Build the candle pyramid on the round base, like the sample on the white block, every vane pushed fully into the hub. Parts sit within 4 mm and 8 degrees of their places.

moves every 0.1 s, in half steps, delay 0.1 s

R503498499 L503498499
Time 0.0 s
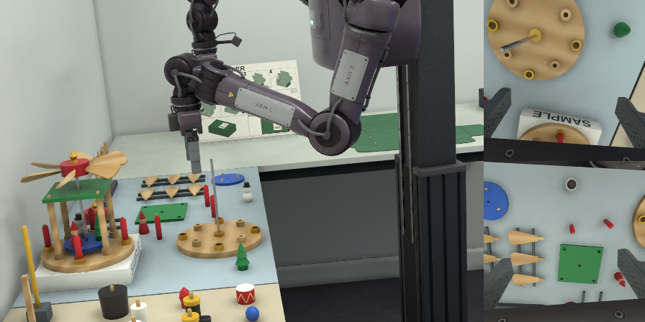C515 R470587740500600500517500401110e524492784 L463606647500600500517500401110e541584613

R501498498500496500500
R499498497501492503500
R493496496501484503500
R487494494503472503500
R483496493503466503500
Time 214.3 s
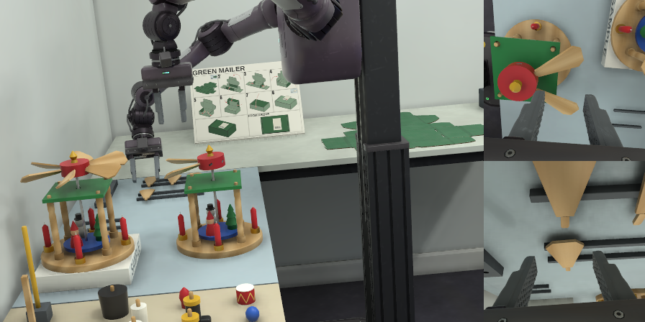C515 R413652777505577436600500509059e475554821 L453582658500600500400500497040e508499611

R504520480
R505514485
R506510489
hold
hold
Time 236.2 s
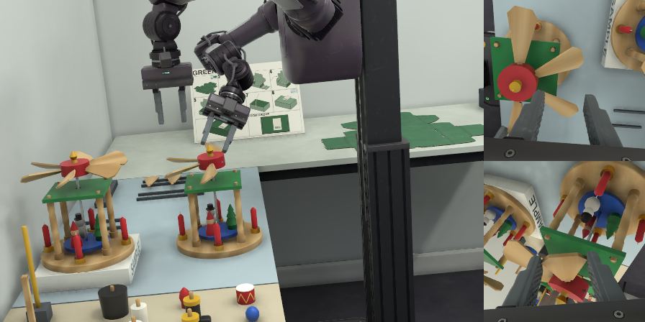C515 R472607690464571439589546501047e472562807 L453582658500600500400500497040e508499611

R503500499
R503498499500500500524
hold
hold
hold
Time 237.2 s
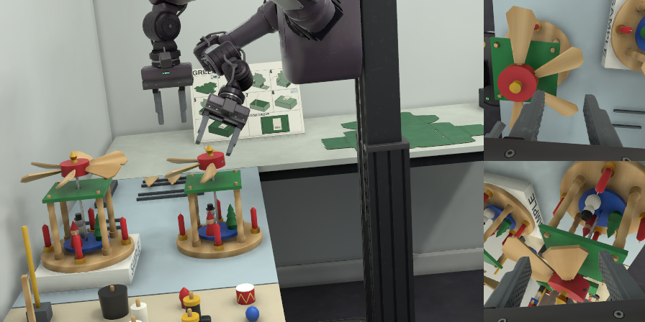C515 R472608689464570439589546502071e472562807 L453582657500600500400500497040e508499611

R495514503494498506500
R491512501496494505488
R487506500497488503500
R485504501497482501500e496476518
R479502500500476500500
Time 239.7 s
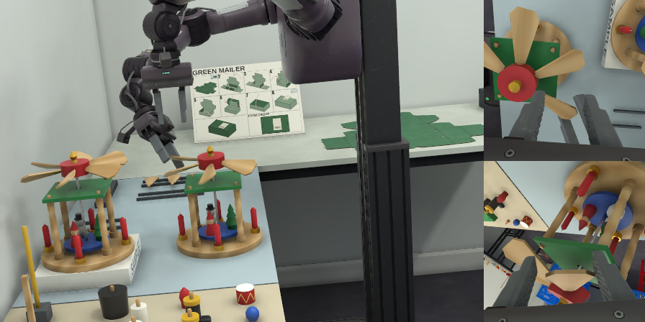C515 R449611674543566439535550579059e462538777 L453582658500600500400500497040e508499611

hold
hold
hold
hold
R505498504
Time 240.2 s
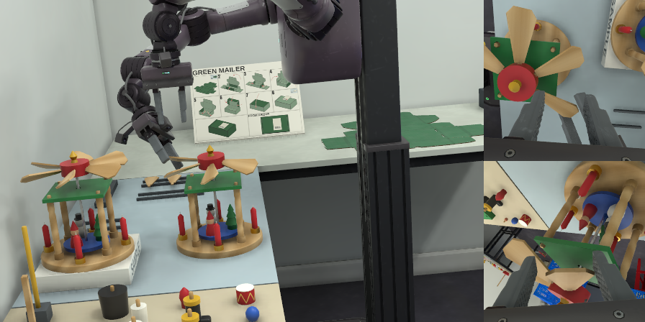C515 R448611673544566439535550579059e462538777 L453582658500600500400500497040e508499611

hold
hold
hold
hold
hold
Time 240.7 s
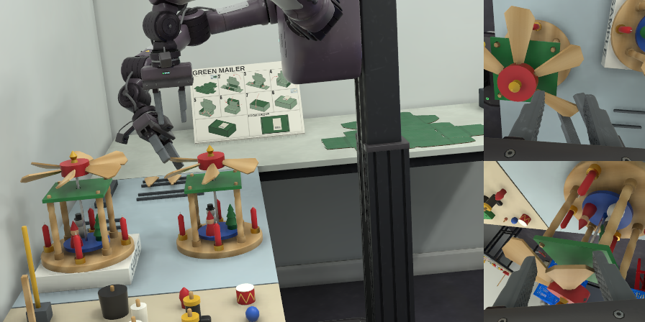C515 R449611673544566439535550579059e462538777 L453582658500600500400500497040e508499611

hold
R493498510
R480498517
R469498524500502500500
R462498534503506499500
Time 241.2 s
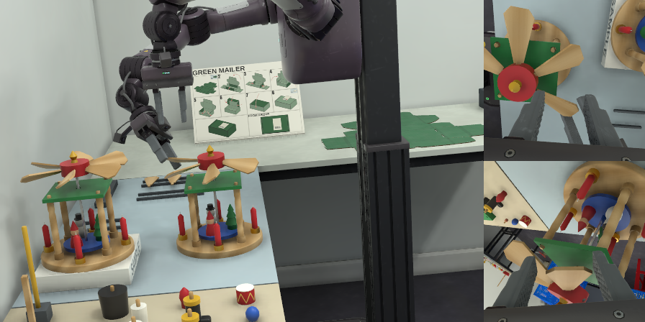C515 R445611676544566439535550579059e462538777 L453582658500600500400500497040e508499611

R453502554508512494500
R449508574513520492500
R459514588514522490500
R473516598514520490500
R484518602511520491500
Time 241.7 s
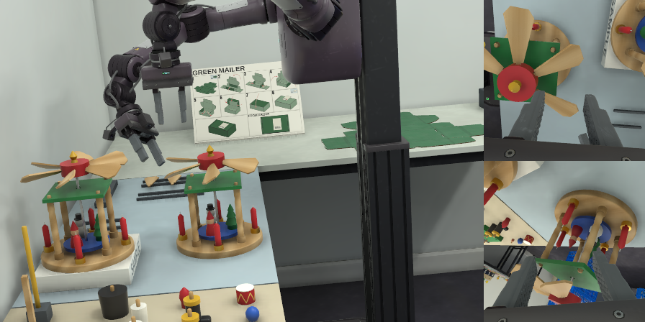C515 R433614694539570440550539577059e461537788 L453582658500600500400500497040e508499611

R491520600511520493500
R497524602511518493500
R499522601509520492500
R499522601509522492500
R499522601509522492500e520498563
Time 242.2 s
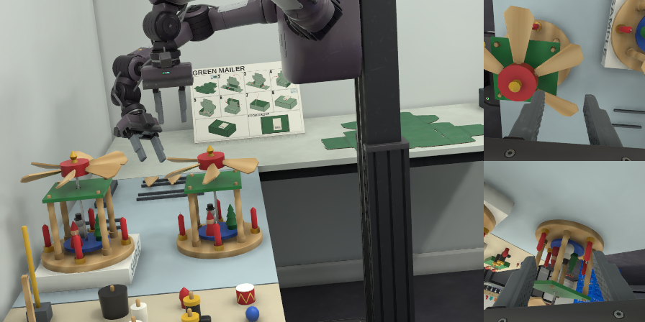C515 R430620722532573439567528569059e466539810 L453582658500600500400500497040e509499611

R501524601509522492500
R501522601509524492500
R501522601507526492500
R502524599505526491500
R504526600505526491500
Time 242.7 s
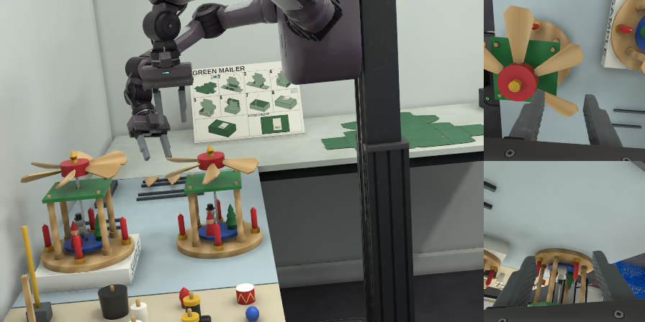C515 R430627750523575438584517552059e476539828 L453582658500600500400500497040e509499611

R504526600504524493500
R504526600504524493500
R502526599504522493500
R504526598504520495500
R505526596504520495500
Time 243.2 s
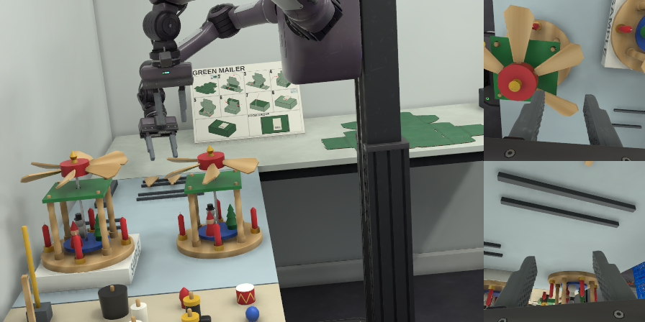C515 R430634778515576437594509532059e486541839 L453582658500600500400500497040e508499611

R504526598502520494500e517500514
R504526598502520494500
R502524597502520494500
R504526594500520494500
R503524581499518496500
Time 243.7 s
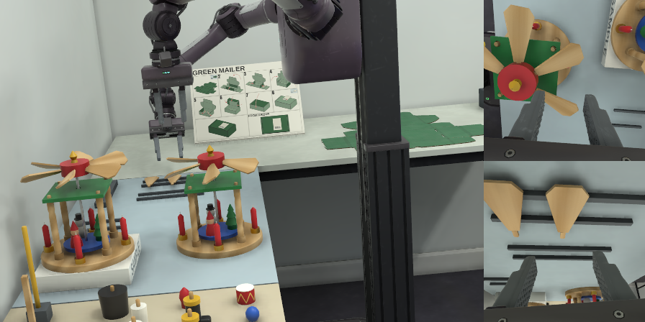C515 R431642806506577436599503513059e491543843 L453582658500600500400500497040e508499611

R503520558501516496500
R503518522501510496500
R502516494
R502510488
hold
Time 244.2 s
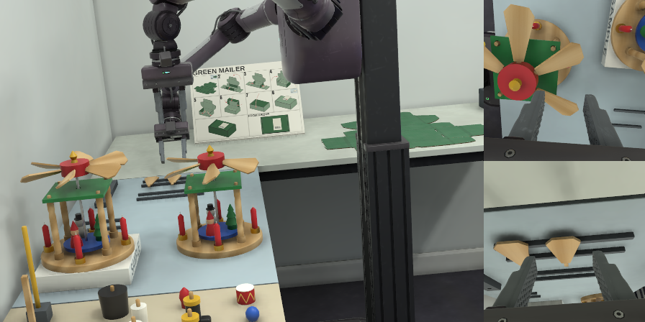C515 R431648815503576435600500504059e491546842 L453582658500600500400500497040e508499611

hold
hold
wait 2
R501498496
R502496494
hold
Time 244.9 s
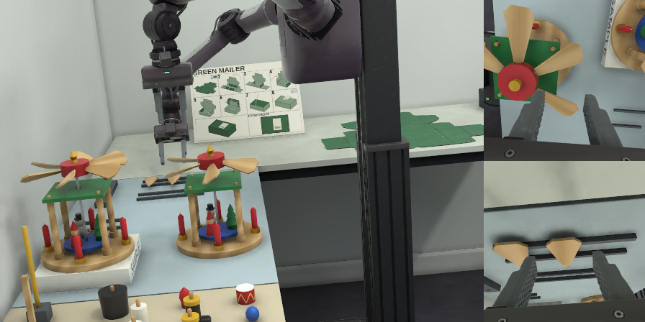C515 R431648815503576436600500504059e491546842 L453582658500600500400500497040e508499611

R503498499
hold
hold
R502506492
R503514484
R503522478
